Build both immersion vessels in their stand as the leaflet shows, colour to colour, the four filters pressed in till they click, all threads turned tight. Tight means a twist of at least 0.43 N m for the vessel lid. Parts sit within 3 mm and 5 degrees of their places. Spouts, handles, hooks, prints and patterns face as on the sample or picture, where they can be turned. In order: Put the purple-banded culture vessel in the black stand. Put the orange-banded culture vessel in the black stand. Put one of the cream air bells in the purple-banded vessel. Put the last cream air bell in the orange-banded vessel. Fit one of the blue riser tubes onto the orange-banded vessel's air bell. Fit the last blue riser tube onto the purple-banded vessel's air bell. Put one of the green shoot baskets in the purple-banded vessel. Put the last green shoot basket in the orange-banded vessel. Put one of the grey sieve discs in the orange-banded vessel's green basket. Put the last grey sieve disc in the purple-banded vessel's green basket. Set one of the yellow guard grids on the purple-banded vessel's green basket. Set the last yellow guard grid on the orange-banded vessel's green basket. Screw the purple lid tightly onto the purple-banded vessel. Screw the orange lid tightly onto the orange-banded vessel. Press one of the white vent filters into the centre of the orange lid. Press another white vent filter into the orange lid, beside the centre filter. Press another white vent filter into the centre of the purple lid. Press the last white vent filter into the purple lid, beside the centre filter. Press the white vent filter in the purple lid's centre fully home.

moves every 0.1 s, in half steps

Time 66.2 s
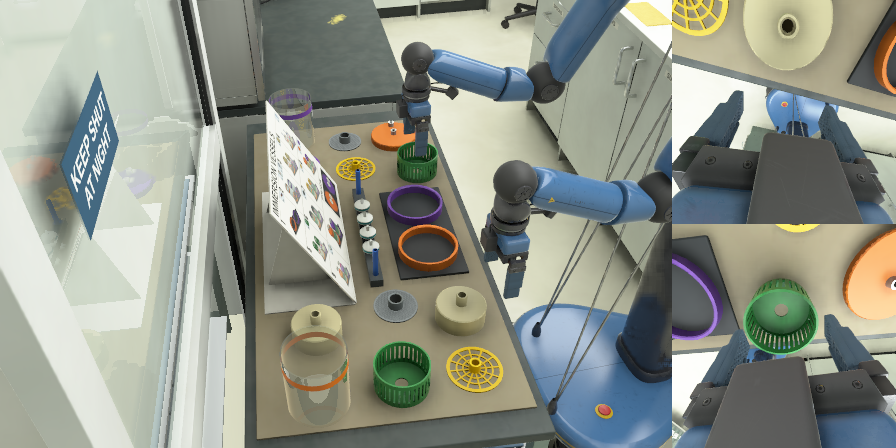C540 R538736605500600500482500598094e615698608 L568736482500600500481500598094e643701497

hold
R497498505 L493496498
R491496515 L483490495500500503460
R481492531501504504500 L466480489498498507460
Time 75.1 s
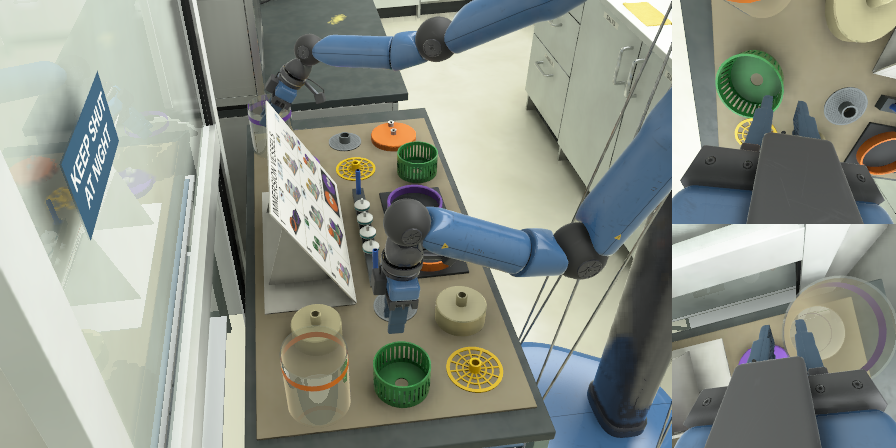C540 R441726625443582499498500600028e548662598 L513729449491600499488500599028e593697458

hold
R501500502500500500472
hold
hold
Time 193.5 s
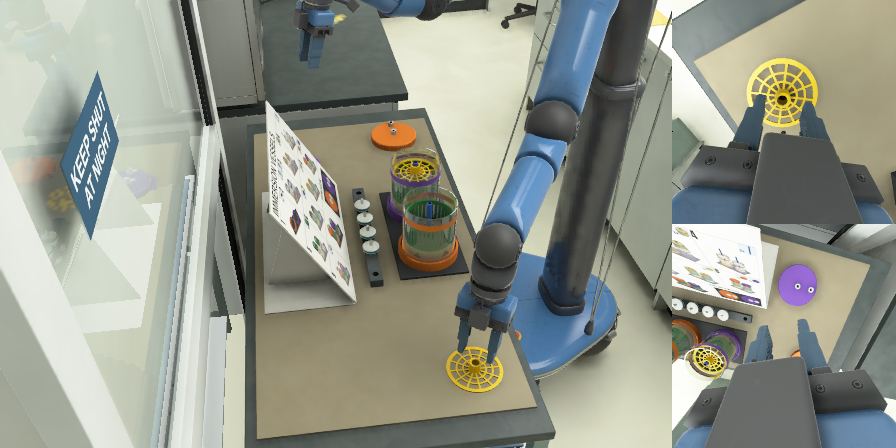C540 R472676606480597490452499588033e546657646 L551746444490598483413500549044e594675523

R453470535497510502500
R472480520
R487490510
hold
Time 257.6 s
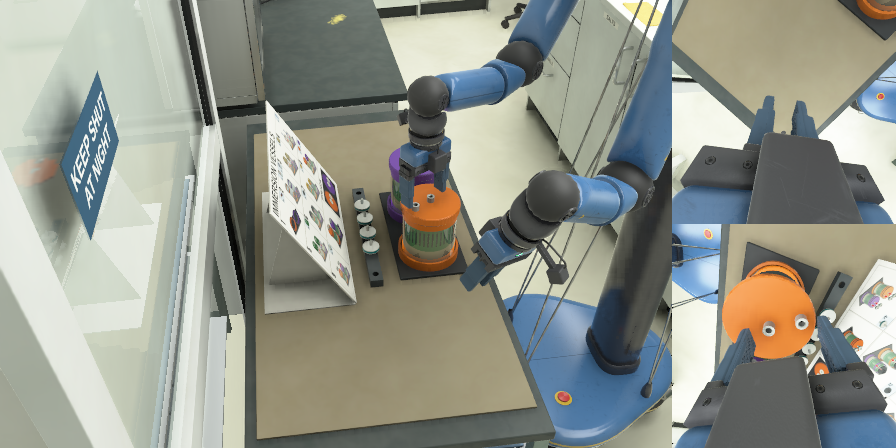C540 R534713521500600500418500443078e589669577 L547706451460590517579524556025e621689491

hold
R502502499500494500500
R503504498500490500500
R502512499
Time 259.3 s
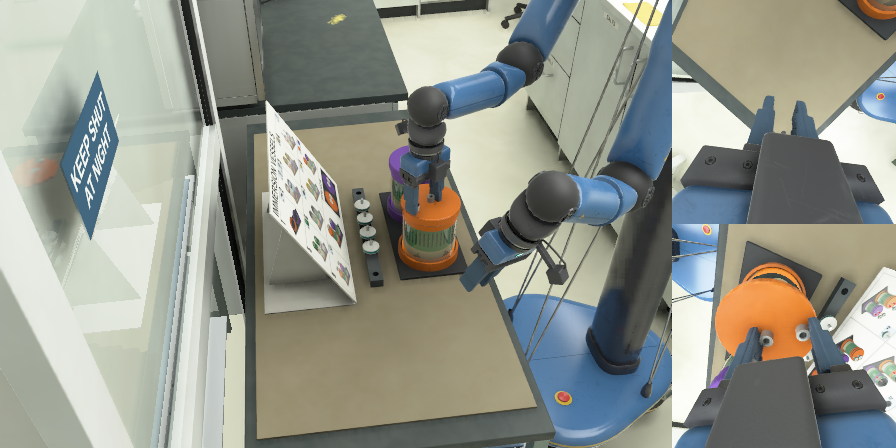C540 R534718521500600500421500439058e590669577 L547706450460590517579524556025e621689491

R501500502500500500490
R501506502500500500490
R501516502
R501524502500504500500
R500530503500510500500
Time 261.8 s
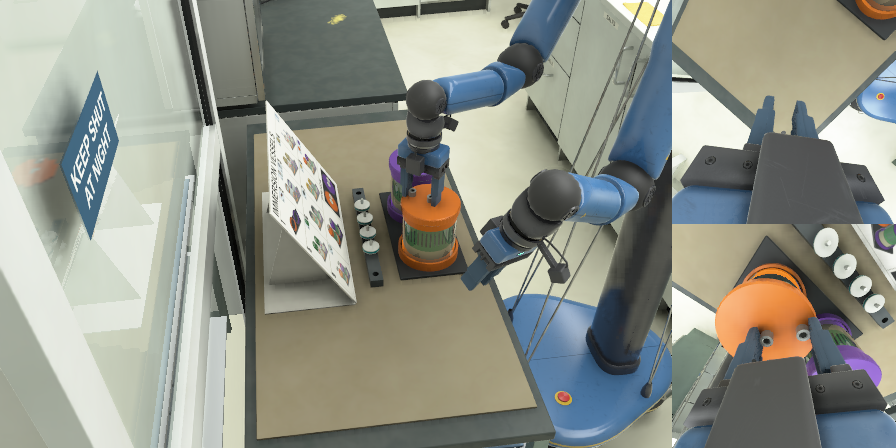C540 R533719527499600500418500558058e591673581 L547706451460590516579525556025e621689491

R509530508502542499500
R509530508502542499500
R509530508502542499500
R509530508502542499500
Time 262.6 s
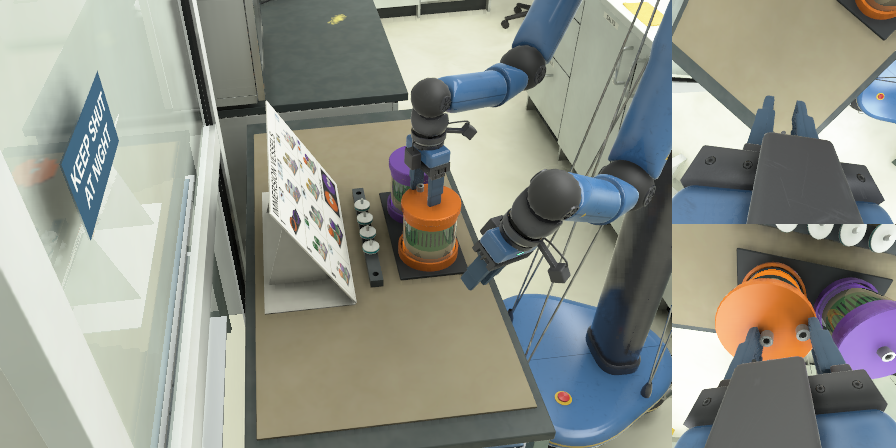C540 R536719529499600500459500591058e593675583 L548706451460590516579525556025e621689491

R507530502502528499500
R504530502
hold
hold
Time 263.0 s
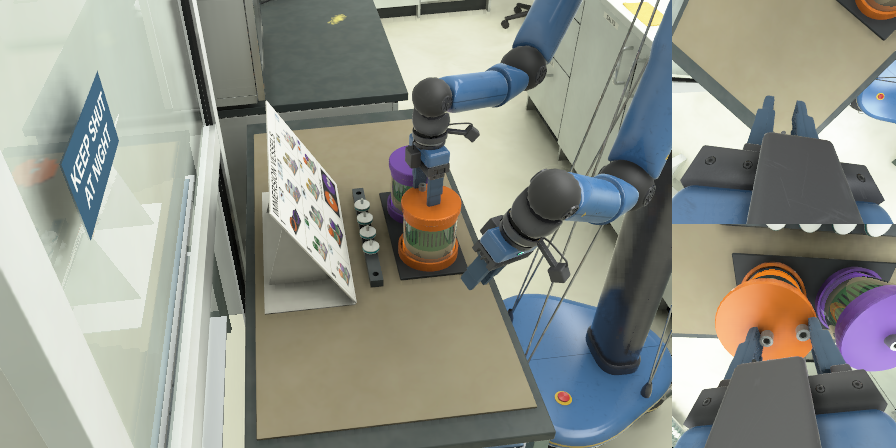C540 R536719529499600500467500595058e593675583 L548706451460590516579525556025e621689491

R504526502500518497500
R505520503500526497500
R506516501500526497500
R506510501500522500500
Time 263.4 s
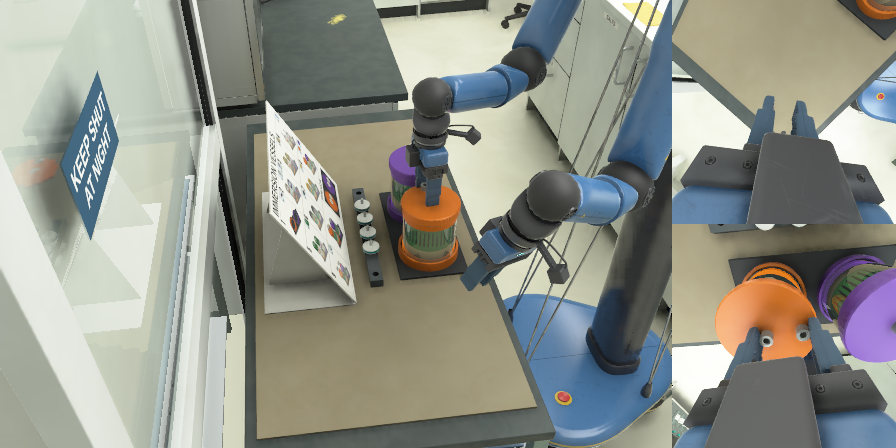C540 R537719529500600500481500598058e593676583 L547706451460590517579524556025e621689491

R506506501500520500500
R504502502500516500500
R503502500500510500500
hold
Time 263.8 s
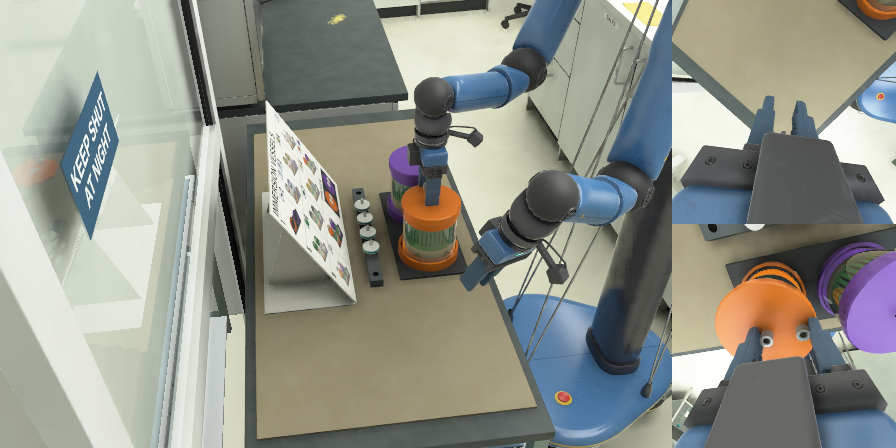C540 R537719529500600500491500600058e594676583 L547706451460590517579524556025e621689491

hold
R500502500500500500520
hold
hold
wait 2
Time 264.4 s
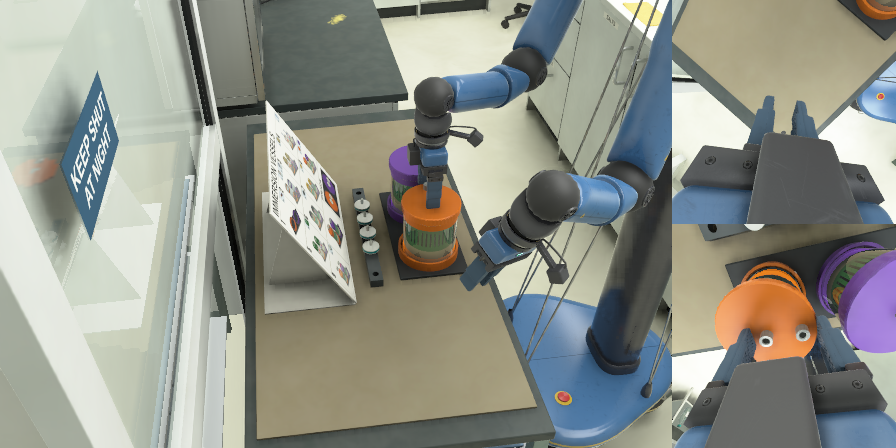C540 R538719530500600500491500600078e594676584 L547706451460590517579524556025e621689491

hold
R500500500
R500488500
R499474498
R496460501500494500500
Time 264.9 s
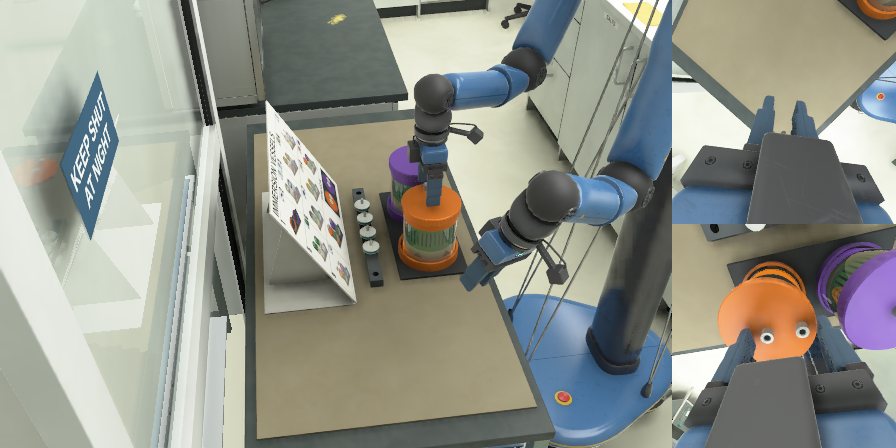C540 R537717529500600500491500600078e594676583 L547706451460590517579524556025e621689491

R489456506497488500500
R480466511497478500500
R471478515496468501460
R465490520496464501460
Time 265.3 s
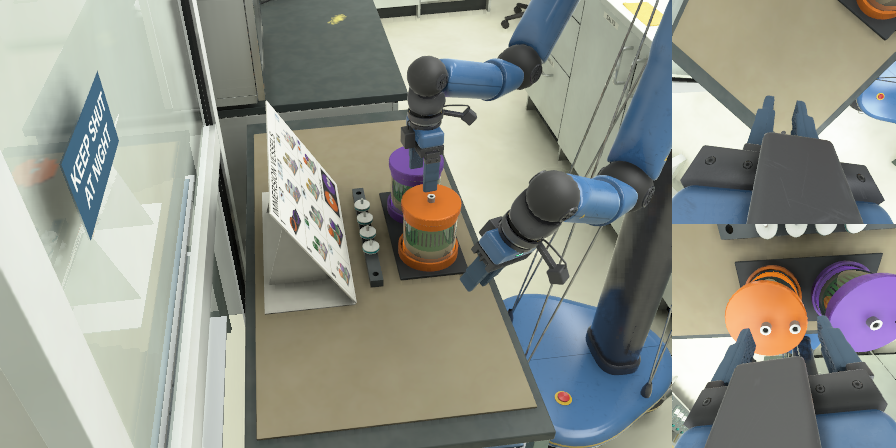C540 R533708531500600498474502597078e590674583 L547706451460590517579524556025e621689491

R461498521497464502460
R461504521497464502460
R459508520497464502471
R458514521495464504500
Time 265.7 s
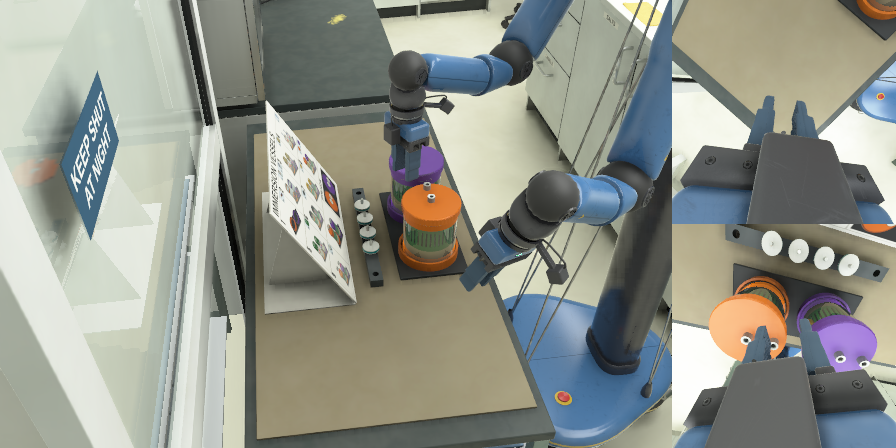C540 R524709536499600495448504585038e586672586 L547706451460590517579524556025e621689491

R459518522495464504500
R459522522497466502500
R459526522495466504500
R462530520497464505500
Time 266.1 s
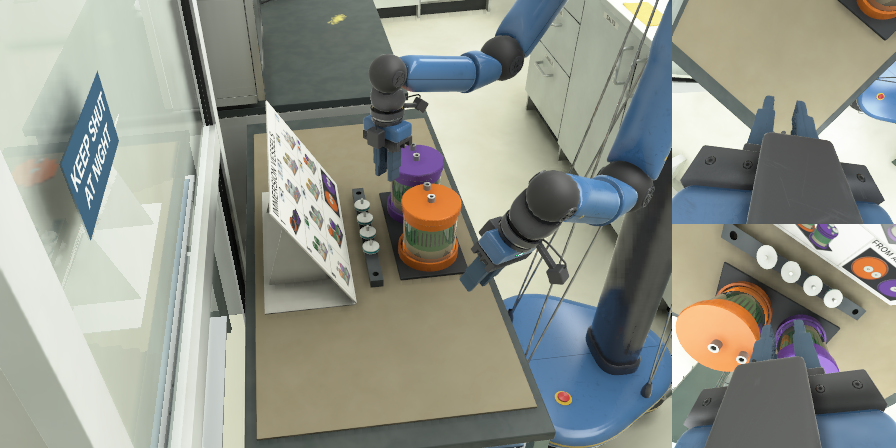C540 R515714541499600491427505568025e582671589 L547706451460590517579524556025e621689491

R464534519497464505500
R467538516497464505500
R471542515497464505500
R477546513497464505500
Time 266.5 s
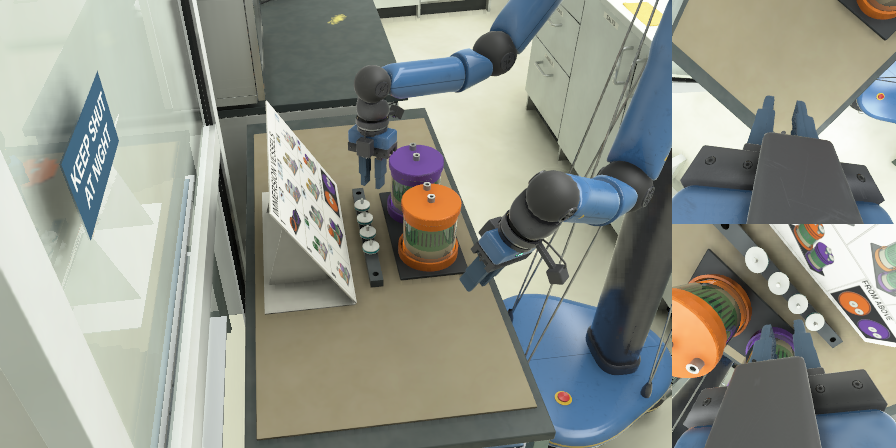C540 R508723545499599488411504545025e578669591 L547706451460590517579524556025e621689491

R480548511495466507500
R485552507495466507500
R491554505497468505500
R495544504498478504500
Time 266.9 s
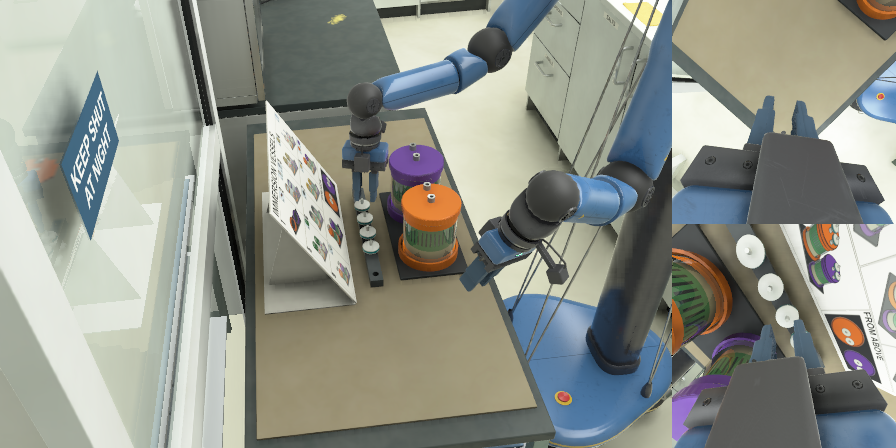C540 R504735547498599485402501520025e576667592 L547706451460590517579524556025e621689491

R498530501500490503500
R499514498
hold
hold
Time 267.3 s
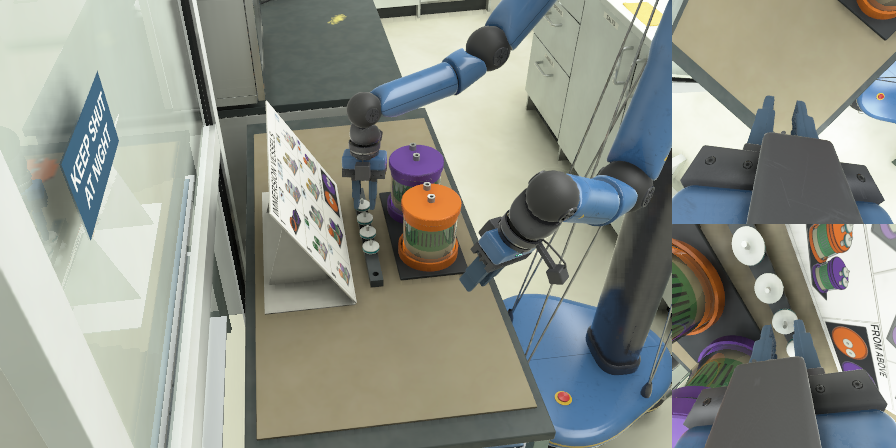C540 R504739547498599485401500515025e575666592 L547706451460590517579524556025e621689491

R501500502
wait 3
R498498501
hold
hold
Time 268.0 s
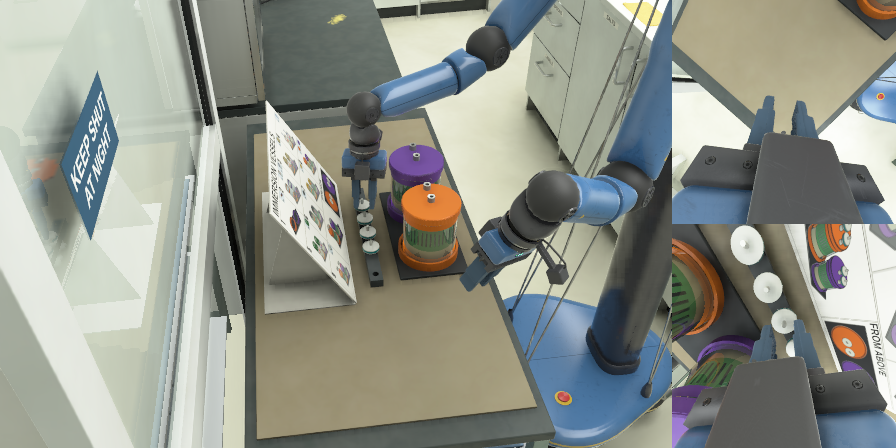C540 R504739547498599485401500516025e575666592 L547706451460590517579524556025e621689491

hold
R500508497
R500518497
R500522500
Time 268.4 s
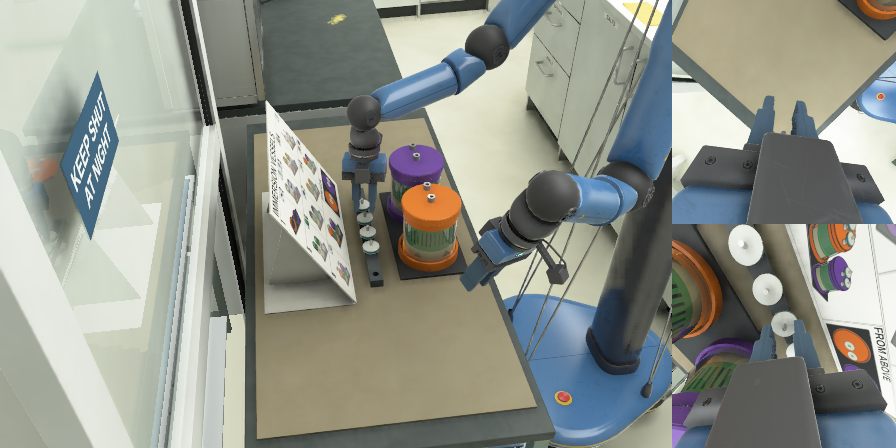C540 R504741547498599485401500516025e574666591 L547706451460590517579524556025e621689491

R500520500
R500516500
R500512500
R500508500
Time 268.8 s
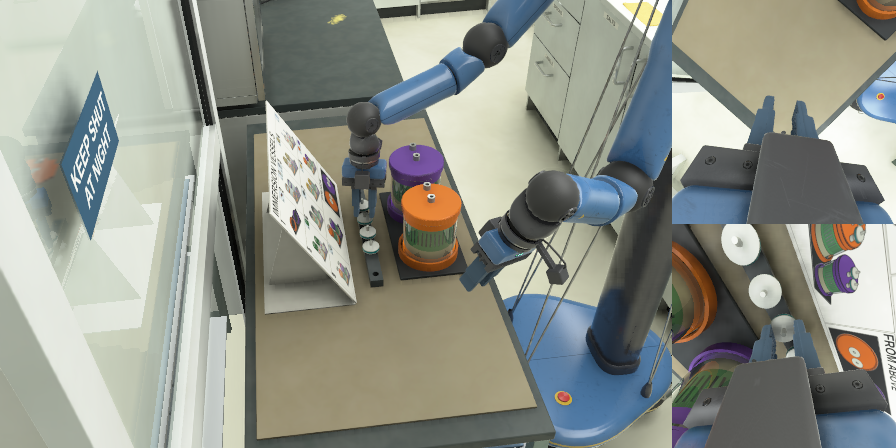C540 R503745547498599485401500516025e573664591 L547706451460590517579524556025e621689491

R501504502
R501502502
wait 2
R500500500500500500475
hold
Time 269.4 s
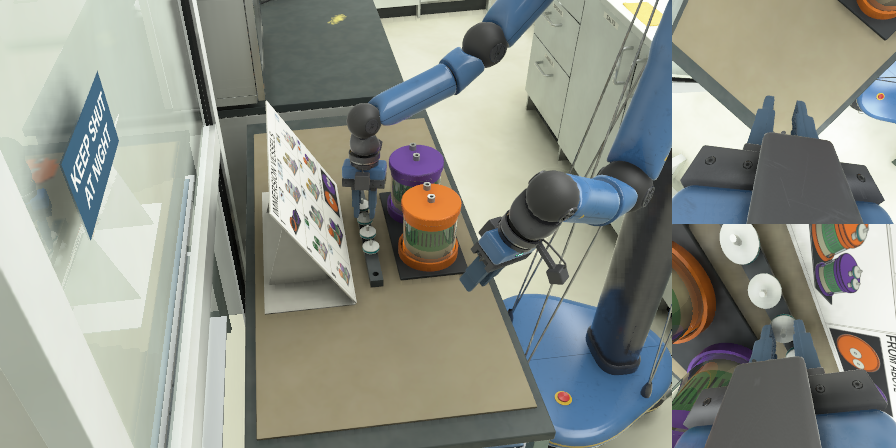C540 R503745547498599485401500516025e573664591 L547706451460590517579524556025e621689491

hold
hold
hold
hold
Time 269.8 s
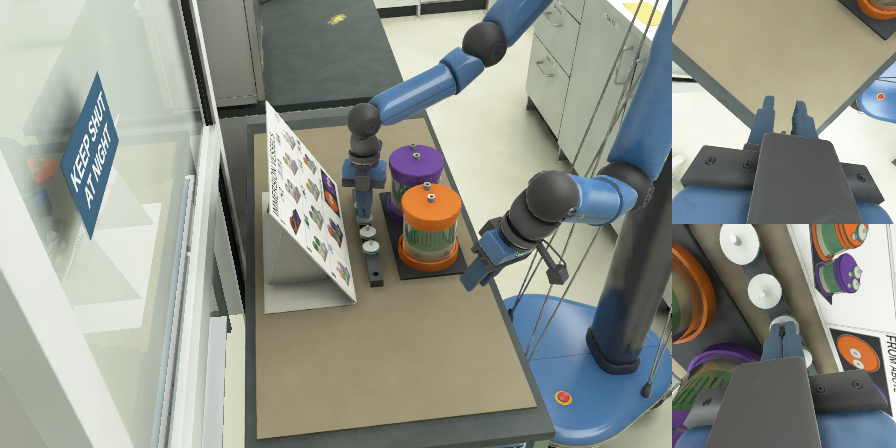C540 R503745547498599485401500516005e573664591 L547706451460590517579524556025e621689491

R500496500
R500486500
R502470499
R504448499500498500500
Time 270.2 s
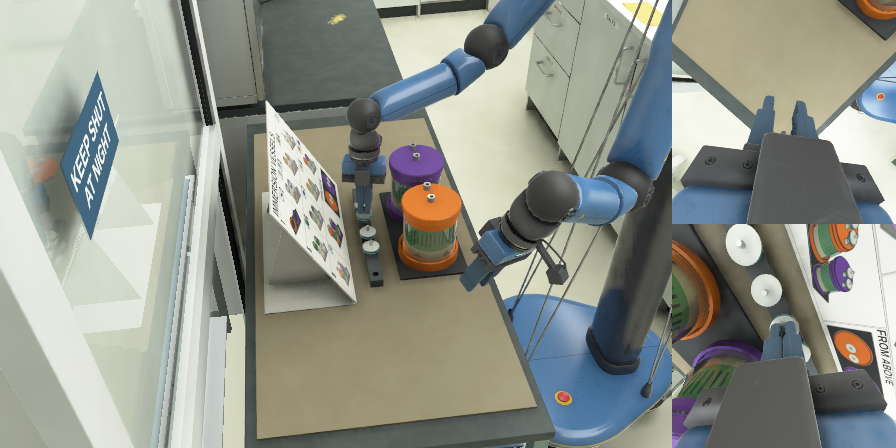C540 R504741547498599485401500515005e574665591 L547706451460590517579524556025e621689491

R508426497
R515410490500496500500
R525402483500494500500
R537406473500492500500
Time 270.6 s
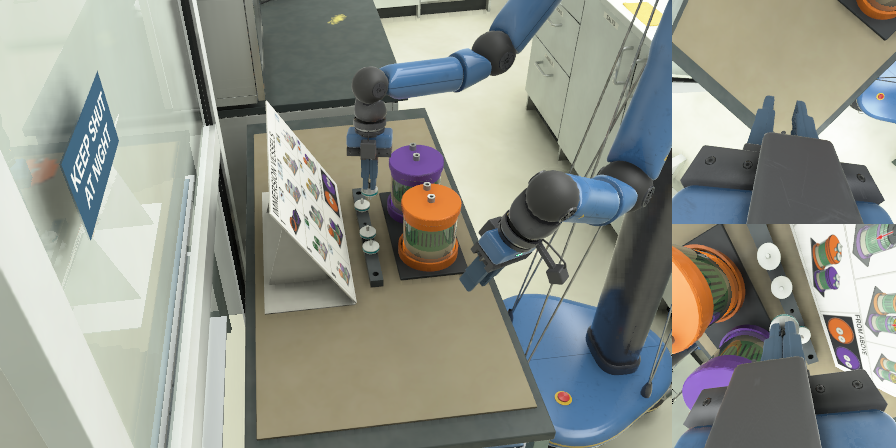C540 R508721544497599484401499512005e578669592 L547706451460590517579524556025e621689491

R547412465499492498500
R558424457500492497500
R567434449502492499500
R574450446502492499500
